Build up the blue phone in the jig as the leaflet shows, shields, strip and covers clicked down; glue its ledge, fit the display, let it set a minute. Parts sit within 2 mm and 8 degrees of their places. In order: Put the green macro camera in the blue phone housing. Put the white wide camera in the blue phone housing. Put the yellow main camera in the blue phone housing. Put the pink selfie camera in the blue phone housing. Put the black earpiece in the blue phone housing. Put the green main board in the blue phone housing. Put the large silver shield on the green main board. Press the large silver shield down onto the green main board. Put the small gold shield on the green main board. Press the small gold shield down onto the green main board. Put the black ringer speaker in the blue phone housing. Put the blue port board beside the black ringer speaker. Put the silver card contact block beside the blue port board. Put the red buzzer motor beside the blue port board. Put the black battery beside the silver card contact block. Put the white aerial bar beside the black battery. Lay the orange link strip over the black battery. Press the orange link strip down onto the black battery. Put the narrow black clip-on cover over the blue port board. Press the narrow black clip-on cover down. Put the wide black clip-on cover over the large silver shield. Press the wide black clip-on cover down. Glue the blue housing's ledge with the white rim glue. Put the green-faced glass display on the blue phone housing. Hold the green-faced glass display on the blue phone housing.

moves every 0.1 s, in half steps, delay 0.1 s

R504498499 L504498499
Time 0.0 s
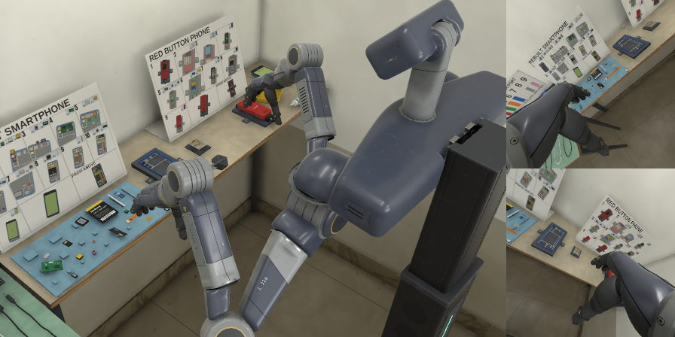C540 R514706555500600500429500570096t515488623i521606624m504606625r487607622l472604602e547704482 L459714458500600500571500430096t515512623i521394624m504394625r487393622l472396602e496716385

Lm500502500
Li498500500m500519499r500511501l500502501
Li496500500m500544485r500542494l502524507
Li495500500m501556462r502564467l506554496
Lm502542456r503552448l507562468
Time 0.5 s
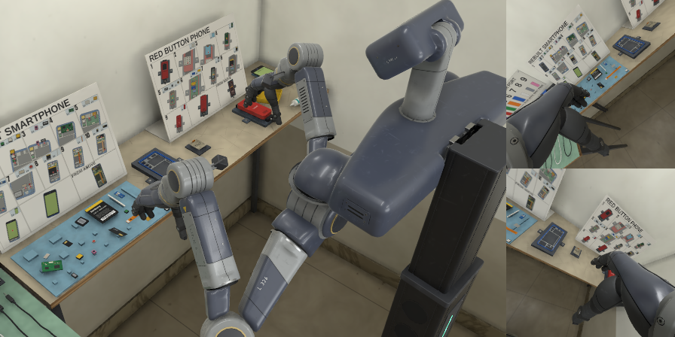C540 R514706555500600500429500570096t515488623i521606624m504606625r487607622l472604602e547704482 L459714458501600500571500430087t515512623i518395624m504426618r487421620l473410608e496716385

Li498500500m502519468r502524453l504539454
Ll502512462
Lm501501493r500500493
Lm500500495r500500498
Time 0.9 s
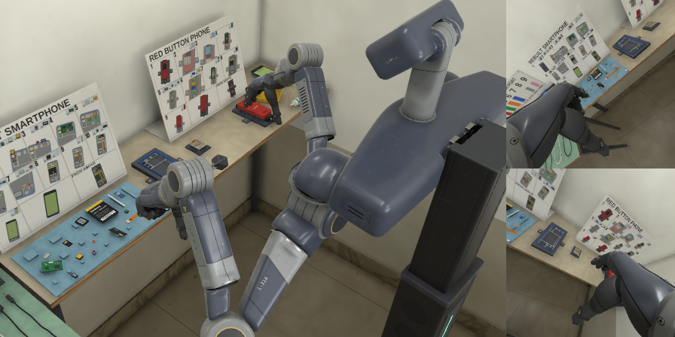C540 R514706555500600500429500570096t515488623i521606624m504606625r487607622l472604602e547704482 L459714457501600500571500430072t515512623i516395624m506457579r490460568l478461563e496716385

Rt507504501i500503499m500501500 Lr500500498l500500498
Rt537527501i501509496m500509499r500504499
Rt558557487i503525486m500522495r499513495l497504497
Rt551582467i505531479m500539482r497528485l494509493
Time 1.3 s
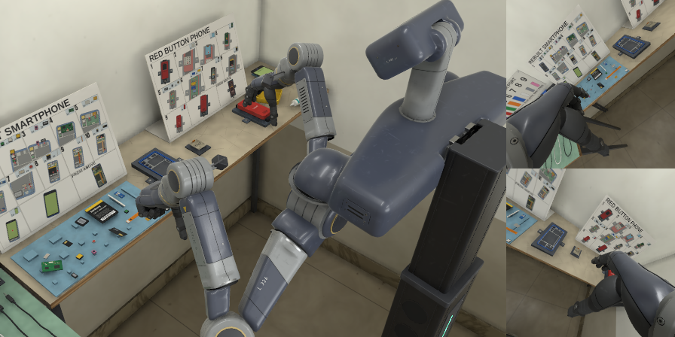C540 R514706555500600500429500570095t537501625i522610622m504612625r487609621l472604602e547704482 L459714458501600500571500430072t515512623i516395624m506456574r490460566l478461560e496716385

Rt512589453i505530475m500536479r495531480l490516486
Rt487563463i503517483l491516485
Rt479533481i501504496m501508493r498509492l494508492
Rt486510496i499498502m501499501l497503497
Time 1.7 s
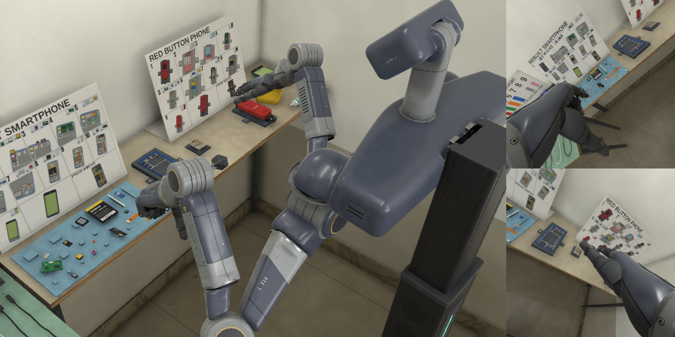C540 R514706555500600500429500570035t567596578i526641600m504651604r483641602l463618591e547704482 L459714458501600500571500430072t515512623i516395624m506456574r490460566l478461560e496716385

Rt495495505i493475519m500478514r501488509l499499500
Rt493479512i490441528m499425517r502448520l502477512
Rt484465511i492420521m501400482r506409497l510437506
Rt471456501i497435507m502420456r507414459l515424477
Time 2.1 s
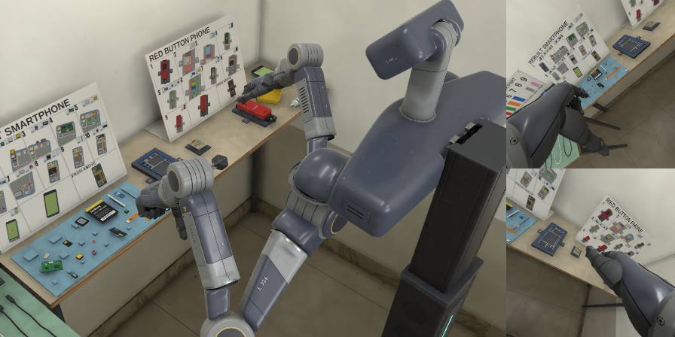C540 R514706555500600500429500570000t555589586i518603625m503602624r484610618l463605601e547704482 L459714458501600500571500430072t515512623i516395624m506456574r490460566l478461560e496716385

Rt470462494i500465498m503464455r504451450l513446458
Rt480475494r502487468l508482463
Ri500496499m500499494r501499491l503499483
Rt496497497m500500498r500500494l501501494
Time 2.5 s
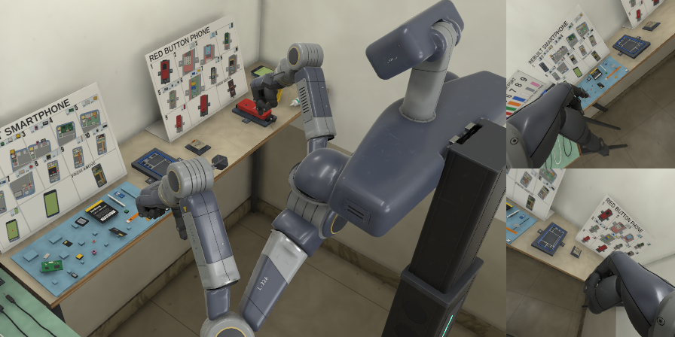C540 R514706555500600500429500570000t524546583i516553626m506543576r490540571l478538563e547704482 L459714458501600500571500430072t515512623i516395624m506456574r490460566l478461560e496716385

Rt498499498i501495499 B503501501
Rm500500499 B512502504
B523504507
B534507511
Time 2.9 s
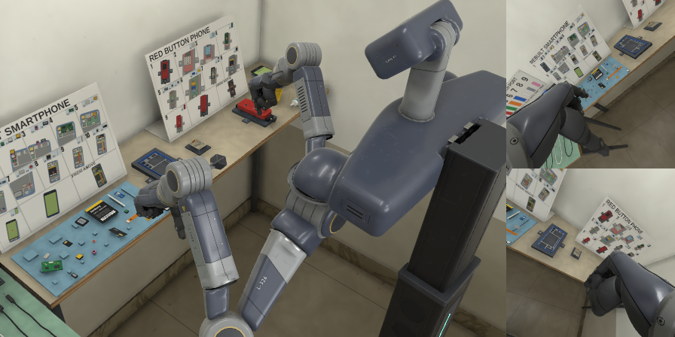C540 R512706556500600500428500570000t521545581i517548624m506544575r490540566l478539560e545704483 L458714458500600500572500431072t515512623i516395624m506456574r490460566l478461560e495716386

B543509514
R495504505 B550510516
B553511517
B554511517
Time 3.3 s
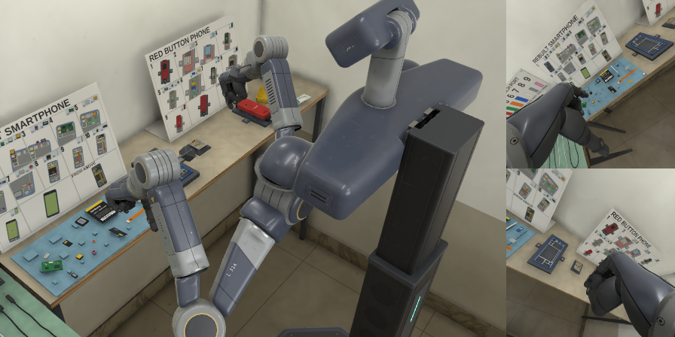C540 R490706564500600500425500566000t521545581i517548624m506544574r490540566l478539560e529704491 L440714463501600500575500434072t515512623i516395624m506456574r490460566l478461560e482716392

B553511517
B549510516
B542509514
B534507511
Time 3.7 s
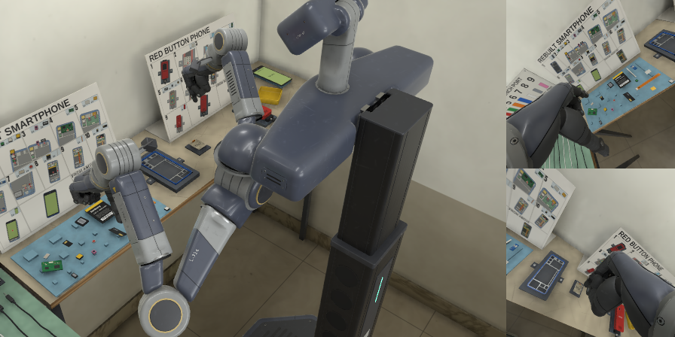C540 R465707571500600500422500563000t521545581i517548624m506544574r490540566l478539560e508704500 L420715468501600500578499438072t515512623i516395624m506456574r490460566l478461560e466716399

B524504507
B512502504
hold
L508496499
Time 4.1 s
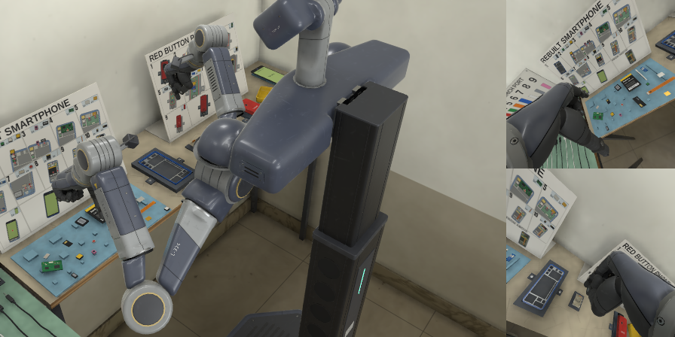C540 R455707573501600500421501561000t521545581i517548624m506544574r490540566l478539560e498704504 L413715470501600500579499439072t515512623i516394624m506456574r490460566l478461560e458716402

hold
hold
hold
hold
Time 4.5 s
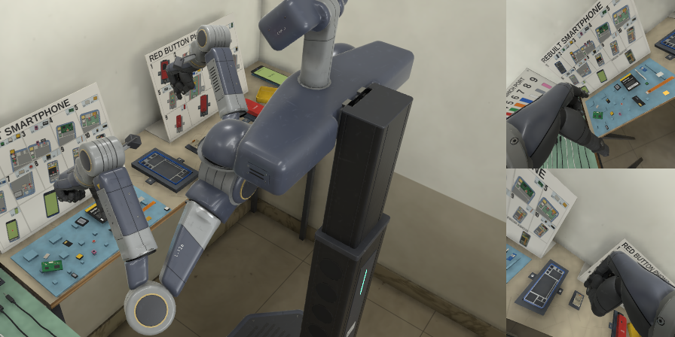C540 R456706573500600500421500561000t521545581i517548624m506544574r490540566l478539560e498704504 L413714469501600500579500439072t515512623i516394624m506456574r490460566l478461560e458716402

hold
hold
hold
hold
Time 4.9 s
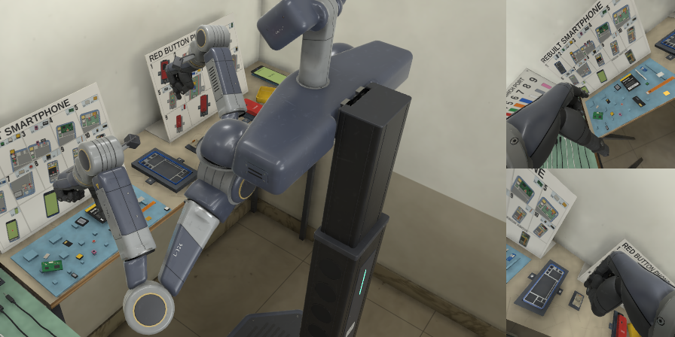C540 R456706573500600500421500561000t521545581i517548624m506544574r490540566l478539560e498704504 L413714469501600500579500439072t515512623i516394624m506456574r490460566l478461560e458716402

R502506502 L502504502
R502518502e500518500 L502518502e500518500
R504534499e500534500 L504534499e500536500
R504546499e500546500 L504544499e500548502
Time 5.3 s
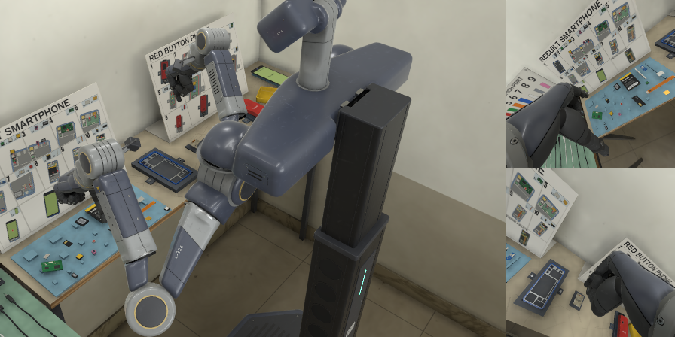C540 R456709573500600500421500561000t521545581i517548624m506544574r490540566l478539560e498705504 L413718470501600500579500439072t515512623i516394624m506456574r490460566l478461560e459717402

R502550500e502550500 L502550500e505550503
R502546500e502546500 L502546502e502546502
R504542501e500542500 L502540502e500542500
R504534501e496536501 L504532501e496534499
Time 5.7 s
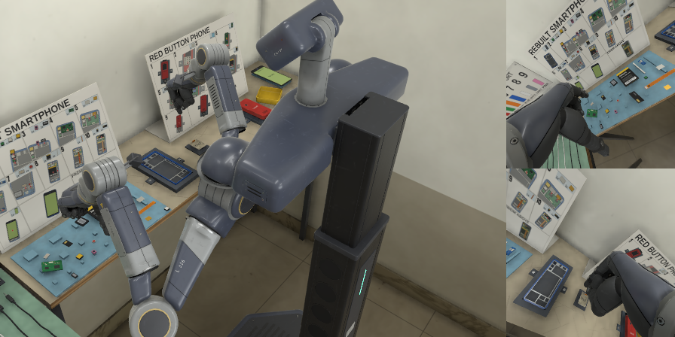C540 R456720573500600500421500561000t521545581i517548624m506544574r490540566l478539560e498716504 L413728470501600500579500439072t515512623i516394624m506456574r490460566l478461560e459728403

R502518500e494524503 L504518499e491522497
R502504500
hold
hold
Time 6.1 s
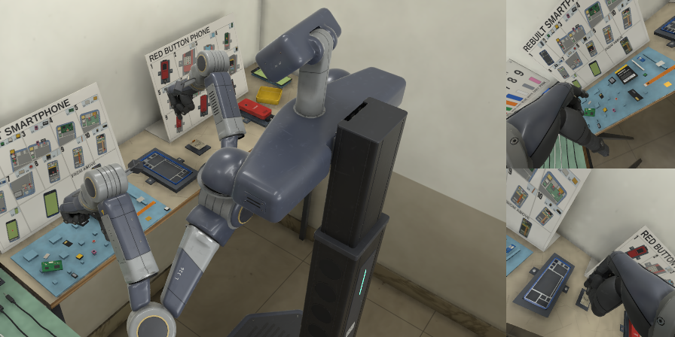C540 R456723573500600500421500561000t521545581i517548624m506544574r490540566l478539560e497721504 L413731469501600500579500439072t515512623i516394624m506456574r490460566l478461560e458733402

hold
L503500504500502500500t500499500i500501500
L505504517500514500500t500491501i500509501
L507506533500526500500t500489501i500511501
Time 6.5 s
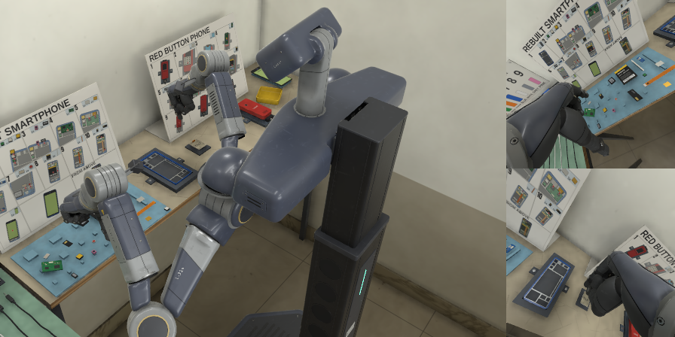C540 R456724573500600500421500561000t521545581i517548624m506544574r490540566l478539560e498721504 L413732471501600500577499436068t515510624i516398624m506456574r490460566l478461560e458733403

L509506543502534502500t500486500i499515497
L511508545502536502500t500488495i500514490
L511508545502536502500t500487487i501515483
L509508543502536500500t500488484i501511486
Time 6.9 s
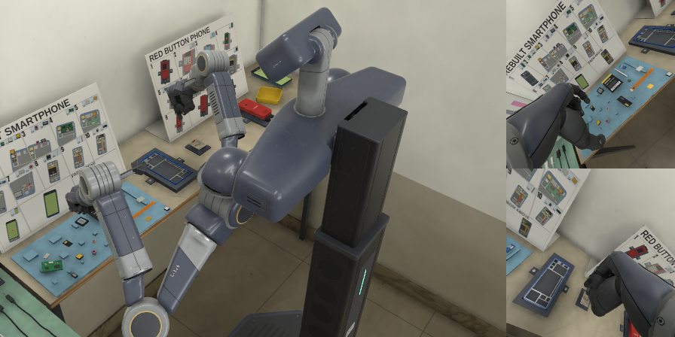C540 R456724573500600500421500561000t521545581i517548624m506544574r490540566l478539560e498721504 L415734479500600501560501420043t515494622i515416619m506456574r490460566l478461560e455734406

L509508545502536500500t501490487i501510492
L509508545500534502500t501487493i501510498e476496518
L509506545500534502500i501512500e476494518
L509506545502536500500t501488499i501511500e475496522
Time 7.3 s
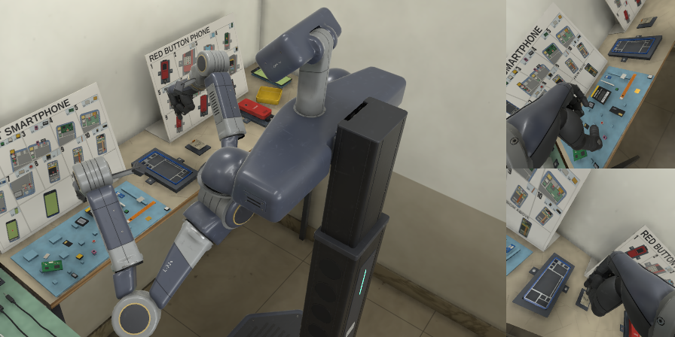C540 R456724573500600500421500561000t521545581i517548624m506544574r490540566l478539560e498721504 L416736489500600501537501407021t516479607i517430608m506456574r490460566l478461560e450734410

L509508543502536500500t501493500i501505500
L509508543502536502500t501495500i501504500
L509506545502536502500t500495500i500502500
L509508545502536502500t500502499i501506498m500500499r500500499l501500499
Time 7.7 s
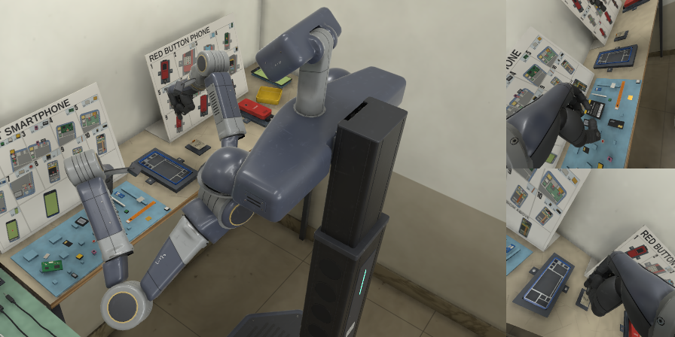C540 R456724573500600500421500561000t521545581i517548624m506544574r490540566l478539560e498721504 L417738500500600503506502400007t517469607i518438608m506457574r490460566l478461560e443733417

L511508545502536500500t500501500i500501500m500500501r501500500l501500500
L511508545502534500500t500500499i500503499m500500501r501500500
L509510543502534502500t501492497i501506497m500500498r500499498l500500498
L508512541502536502500t500498500i500499500m500499500r499500500l499500500e475490534
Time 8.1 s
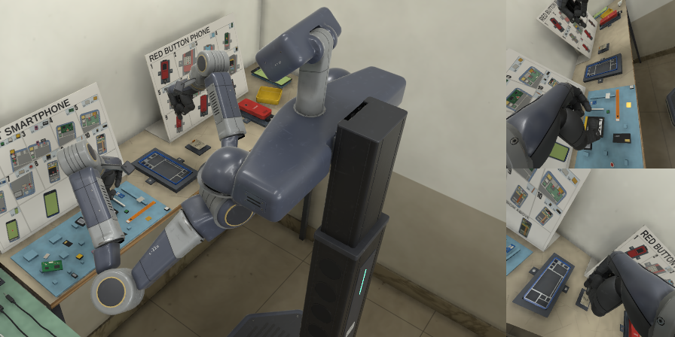C540 R456724573500600500421500561000t521545581i517548624m506544574r490540566l478539560e498721504 L419740509501600503483504402006t517469606i518441607m506457574r491460566l479461560e438732423

L508516537500536500500t500499501m500500501l500500501e477490534
L507522535502534500500i499495502m500500502l500500501e481494537
L507524533502534500500r500500501
L506524527502530500500
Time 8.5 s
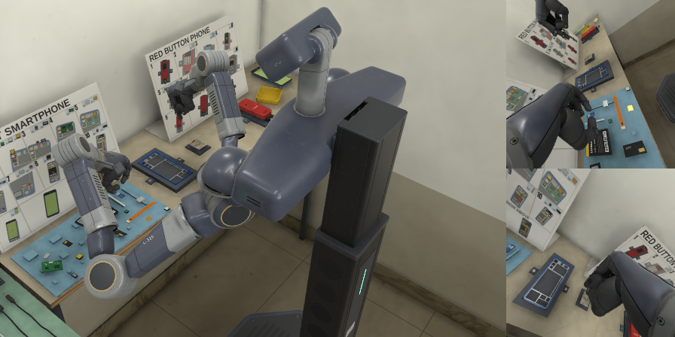C540 R456724573500600500421500561000t521545581i517548624m506544574r490540566l478539560e498721504 L420744517502600504457505410004t517467606i518439607m506457575r490460566l478461560e433730431

L504514516500518502500
L505504505
hold
hold
